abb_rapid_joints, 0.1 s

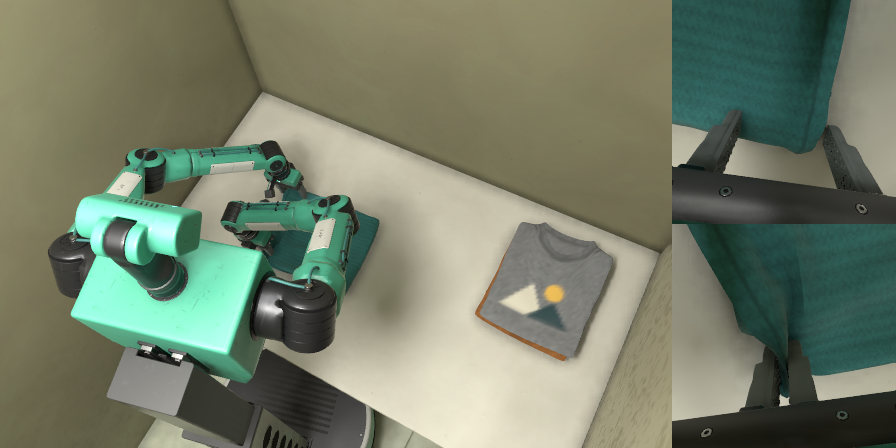R joints 54 -6 -112 68 61 -78 99, 408 87 30, -4 -25 -97, -18 -95 25, 8. L joints 59 14 -101 59 78 -55 -141, 615 65 41, -2 -13 -99, 17 98 -13, 72. Torso joints 865. Base. Camera -221 -542 1792, 39 23 -89, 26 -96 -13
T_ROB_R: MoveAbsJ [54.0,-6.2,-111.8,68.0,61.4,-78.1,98.5], vmax, fine, tool0;
T_ROB_R: g_MoveTo 8.1;
T_ROB_L: MoveAbsJ [59.1,14.4,-100.5,58.6,77.8,-54.6,-141.4], vmax, fine, tool0;
T_ROB_L: g_MoveTo 72.2;
Set_torso [865.3];
Set_base [0.0,0.0,0.0];

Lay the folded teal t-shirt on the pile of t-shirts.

T_ROB_R: MoveAbsJ [53.9,-6.1,-111.7,68.1,61.4,-78.0,98.5], vmax, fine, tool0;
T_ROB_R: g_MoveTo 0.0;
T_ROB_L: MoveAbsJ [59.3,14.5,-101.1,58.9,77.0,-55.2,-140.6], vmax, fine, tool0;
Set_base [0.2,0.1,0.0];
